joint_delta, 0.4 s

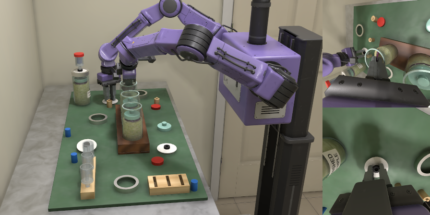R joints 129 17 -3 81 4 -56 68, 567 -369 33, 0 0 -100, -87 -49 0, 20. L joints 122 -1 58 77 -11 -49 59, 494 -177 173, -1 -58 -82, 2 82 -58, 4. Torso joints 677. Base. Camera 584 1337 735, -13 -91 -40, -99 14 1

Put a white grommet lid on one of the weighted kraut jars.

R501500500500501498500494 L498497499499499504499502 B500500500
